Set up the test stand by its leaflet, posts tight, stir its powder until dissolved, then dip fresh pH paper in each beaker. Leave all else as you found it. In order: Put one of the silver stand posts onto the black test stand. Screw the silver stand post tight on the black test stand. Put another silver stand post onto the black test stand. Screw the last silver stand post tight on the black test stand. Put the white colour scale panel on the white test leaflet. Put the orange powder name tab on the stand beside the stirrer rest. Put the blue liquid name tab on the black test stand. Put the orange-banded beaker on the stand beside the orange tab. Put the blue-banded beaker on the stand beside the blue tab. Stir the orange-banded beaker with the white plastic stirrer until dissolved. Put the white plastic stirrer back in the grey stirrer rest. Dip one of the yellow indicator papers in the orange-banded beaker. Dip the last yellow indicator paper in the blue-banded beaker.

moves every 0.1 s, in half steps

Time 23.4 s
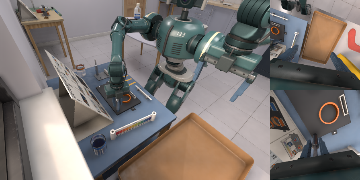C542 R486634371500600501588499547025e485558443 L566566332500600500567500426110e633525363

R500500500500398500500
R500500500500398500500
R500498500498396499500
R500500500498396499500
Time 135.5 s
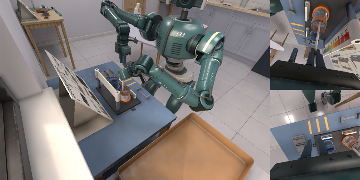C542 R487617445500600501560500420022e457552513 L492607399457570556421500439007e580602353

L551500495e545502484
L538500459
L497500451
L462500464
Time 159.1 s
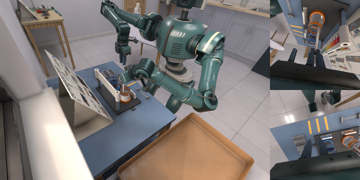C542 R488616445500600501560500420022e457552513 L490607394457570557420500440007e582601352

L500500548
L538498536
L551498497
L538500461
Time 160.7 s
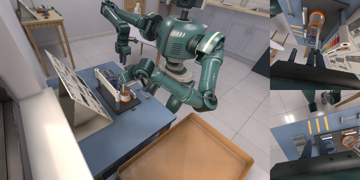C542 R488617445500600501560500420022e457552513 L490607394457570557420500440007e582601352

L501498550
L538500536
L551500497
L539500463
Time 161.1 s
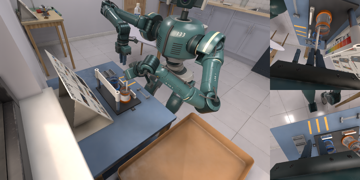C542 R488616445500600501560500420022e457552513 L497607397456570556421499439007e585602351

L502500472
L472500496
L473500506
hold
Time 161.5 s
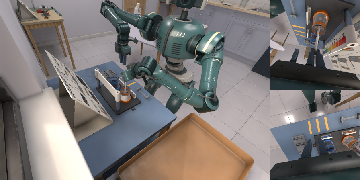C542 R487616445500600501560500420022e457552513 L494607396457570557420500440007e584601351

hold
hold
hold
hold
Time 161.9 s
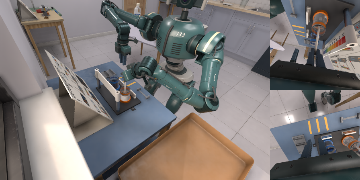C542 R488616445500600501560500420022e457552513 L494607395457570557420500439007e584601351

hold
L500486500
L500468500
L498446501
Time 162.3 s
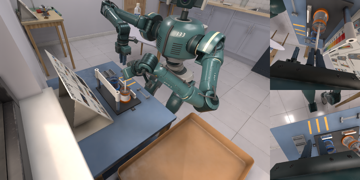C542 R488616445500600501560500420022e457552513 L494602395457570557420500439007e583600351

L498428501
L500420500
L502426501501498498500
L519458500510484486500
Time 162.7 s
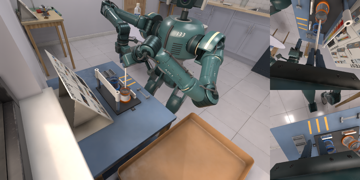C542 R488616445500600501560500420022e457552513 L494586396457570557422502438007e578591350

L536496501521468475500
L547524502531452463500e554512484
L551540503536442453500
L551548503540438448500
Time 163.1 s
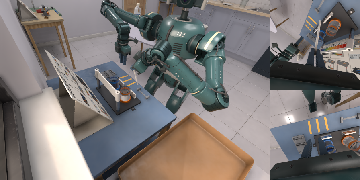C542 R488616445500600501560500420022e457552513 L505592396456570557456539419007e588593347

L549550504540436448500
L547552502540436446500
L545554503540436446500
L542554502540436448500
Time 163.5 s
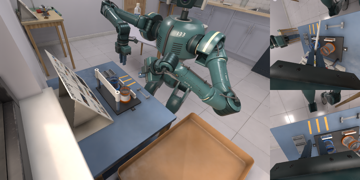C542 R488616445500600501560500420022e457552513 L515604397457570557518568429007e601597346

L542556502539436448500
L542556502539436448500
L539558503539436448500
L537560503540438448500
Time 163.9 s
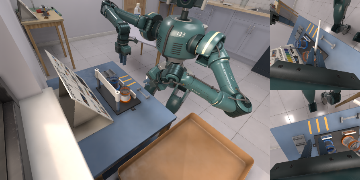C542 R488616445500600501560500420022e457552513 L524616397457570557570565472007e615600347

L534560502540438448500
L532562501539436448500
L530564501538436446500
L525564501539436448500e536498508
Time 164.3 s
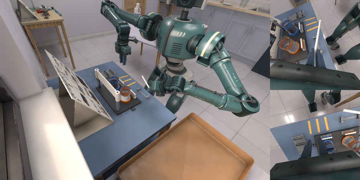C542 R488616445500600501560500420022e457552513 L530630398458570557591532528007e625601349

L519566500537440451500
L513558500528452462500
L508548500519468473500
L504536501510484486500
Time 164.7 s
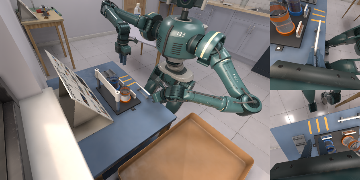C542 R488616445500600501560500420022e457552513 L533642398458570557581501559007e630603351

L501528502
L500520500
L499516498498500501500
L500510500
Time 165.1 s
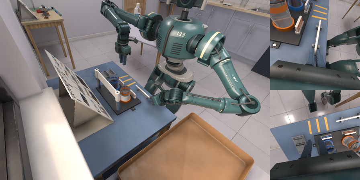C542 R488616445500600501560500420022e457552513 L533646398457570557580500560007e630604352

L500506500
hold
hold
hold
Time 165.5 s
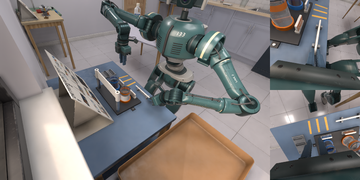C542 R488616445500600501560500420022e457552513 L533647398457570557580500560007e630604352

L500480500
L500460500499502502500
L496450501491516513500
L494446500481534527500
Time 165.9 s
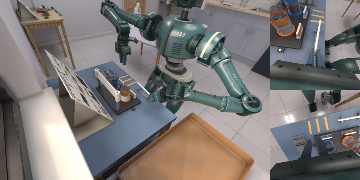C542 R488616445500600501560500420022e457552513 L532638398457570557585509553007e630602351

L487442500472550538500
L481436500464558547500
L475436499461562552500
L472438498461564552500
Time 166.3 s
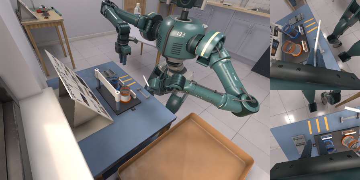C542 R488616445500600501560500420022e457552513 L528625398457570557587549505007e624601349

L468440497461566552500
L466440498461566552500
L462442499461564552500
L460444500461564552500
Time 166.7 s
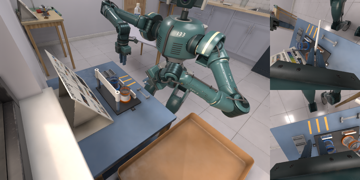C542 R488616445500600501560501420022e457552513 L520612397458571557551570451007e613600347

L460446498461564552500
L459446496462564554500e444484496
L455446497462564554500
L453448498461564552500
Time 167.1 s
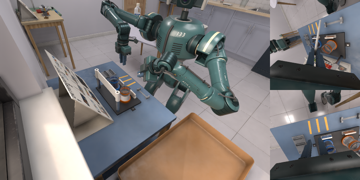C542 R488616445500600501560501420022e457552513 L511600396458570557491560420007e599597346

L453450498461564552500
L453454496461564552500
L449456497462562554500
L447460497463560551500
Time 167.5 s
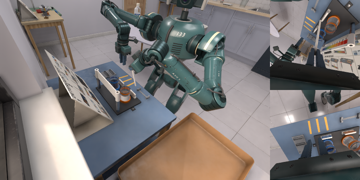C542 R488616445500600501560501420022e457552513 L500590396458570557436521426007e585593348

L453474498470546539500
L464494499479532527500
L480526498490516516500
L493554498497504505500
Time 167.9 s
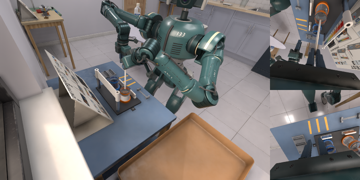C542 R488616445500600501560500420022e457552513 L494591395457570557420500440007e578593350

L500560500
L502554499
L502546499
L500540500
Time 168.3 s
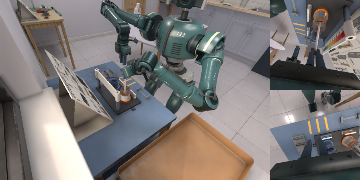C542 R488616445500600501560500420022e457552513 L494603395457570557420500440007e582599351

L500532500
L500524500
L500516500
L500510500
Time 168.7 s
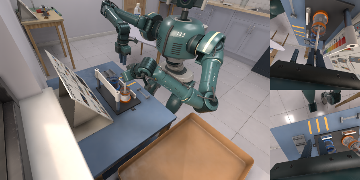C542 R488616445500600501560500420022e457552513 L494607395457570557420500440007e583602352

hold
hold
hold
hold
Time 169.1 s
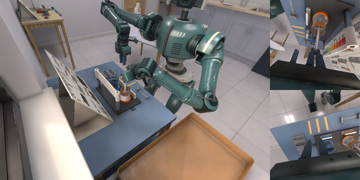C542 R488616445500600501560500420022e457552513 L494608395457570557420500440007e583602352

hold
L521502500
L536506495e536500489
L508504479
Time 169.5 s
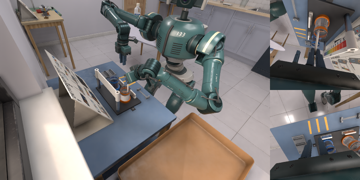C542 R488616445500600501560500420022e457552513 L498608394457570557420500440007e588603351

L469502468500502500500
L451500496
L457500532
L494500550
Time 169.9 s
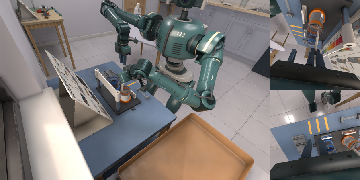C542 R488616445500600501560500420022e457552513 L489608396458570557420500440007e580601353

L532500543
L550500506
L542498466
L506500450
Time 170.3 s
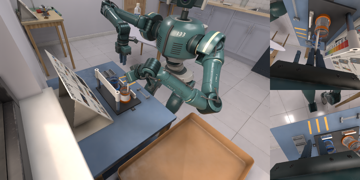C542 R488616445500600501560500420022e457552513 L498608395457570557420500440007e587603351

L468500457
L451500496
L456500534
L494500548
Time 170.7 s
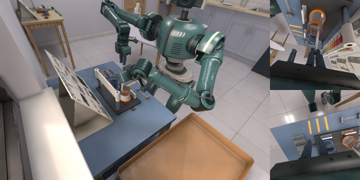C542 R488616445500600501560500420022e456552513 L489608396458570557420500440007e580602353

L534500542
L550500506
L542500466
L506502450
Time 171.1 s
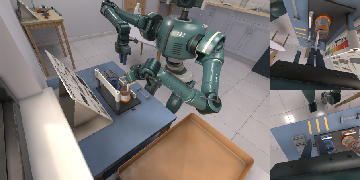C542 R488616445500600501560500420022e457552513 L498609395457570557420500440007e587603351

L468500457
L451500496e458484507
L458500534
L494498548
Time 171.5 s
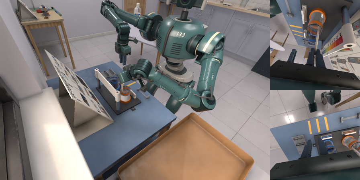C542 R488616445500600501560500420022e457552513 L489608396458570557420500441007e580601352

L532498543
L550500506
L544500468
L506500450
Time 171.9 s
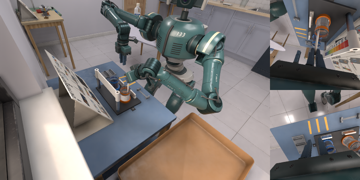C542 R488616445500600501560500420022e457552513 L498608395457570557420500440007e587603351

L466502458
L451500496
L457500532
L494500548
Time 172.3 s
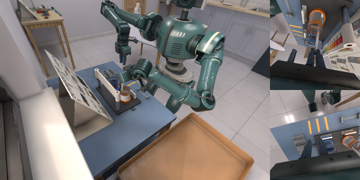C542 R488616445500600501560500420022e457552513 L489608396458570557420500440007e580601353

L532500543
L550500506
L542498466
L506500450
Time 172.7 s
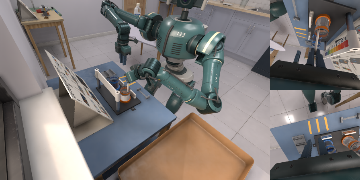C542 R488616445500600501560500420022e457552513 L498608395457570557420500440007e587603351

L468502457
L451500496
L456500534
L494498548
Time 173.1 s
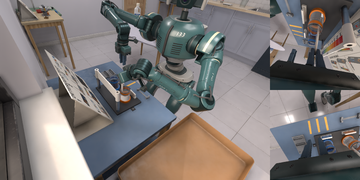C542 R488616445500600501560500420022e457552513 L489608396458570557420500440007e580602353

L534500542e521504494
L550500506
L543500468
L506500450
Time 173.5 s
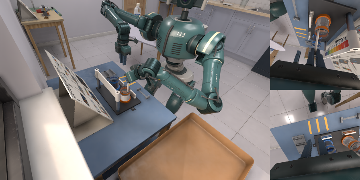C542 R488616445500600501560500420022e457552513 L498608395457570557420500440007e587603351

L468500457
L450500494
L457500532
L494500550
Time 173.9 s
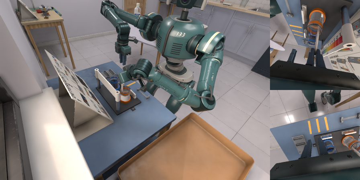C542 R488616445500600501560500420022e457552513 L489608396458570557420500440007e580601353

L532500543
L550500506
L542500466
L506500450
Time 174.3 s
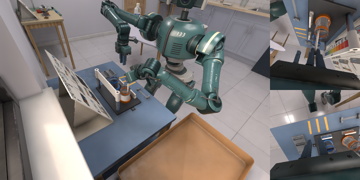C542 R488616445500600501560500420022e457552513 L498609395457570557420500440007e587603351

L468500457
L451500496
L458500534
L494498548
